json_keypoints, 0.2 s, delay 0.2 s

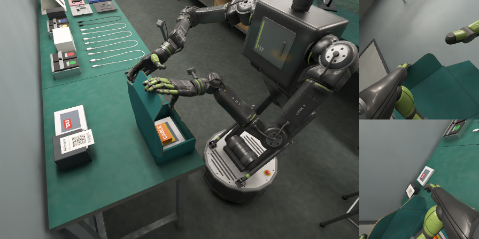R 565 -164 220, 56 81 -16, 70 -57 -43, 96, tips 15 -36 106, 21 130 107, 4 130 108, -13 131 105, -30 123 86. L 584 -5 217, 85 1 -52, -52 0 -85, 96, tips 15 36 106, 21 -138 100, 4 -131 108, -13 -134 102, -31 -126 82. Base. Camera 765 507 727, -31 -59 -75, -89 46 1
{"right": {"points": [497.9, -261.2, 239.1, 524.5, -130.8, 245.2, 606.0, -196.6, 195.5], "thumb": [14.9, -36.2, 106.0], "index": [20.9, 129.8, 107.1], "middle": [4.3, 130.3, 108.3], "ring": [-12.7, 130.7, 104.7], "little": [-30.0, 122.7, 86.2]}, "left": {"points": [481.2, -6.7, 279.2, 553.4, -5.1, 167.2, 613.9, -4.8, 266.2], "thumb": [15.2, 36.3, 106.3], "index": [20.8, -137.7, 100.3], "middle": [3.8, -131.3, 107.5], "ring": [-12.9, -134.2, 101.5], "little": [-30.8, -125.7, 82.3]}, "base": [0.0, 0.0, 0.000]}

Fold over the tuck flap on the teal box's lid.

{"right": {"points": [501.5, -261.4, 237.2, 528.2, -131.0, 243.2, 609.5, -196.9, 193.3], "thumb": [15.2, -36.6, 106.5], "index": [20.9, 130.0, 107.0], "ring": [-12.0, 131.0, 105.0], "little": [-30.7, 125.3, 82.8]}, "left": {"points": [460.4, -7.0, 226.1, 528.6, -4.7, 111.6, 592.5, -4.8, 208.4], "thumb": [15.1, 36.5, 106.1], "index": [21.2, -121.9, 112.4], "middle": [3.9, -130.5, 108.6], "ring": [-12.4, -130.4, 104.3], "little": [-30.9, -125.9, 83.0]}}
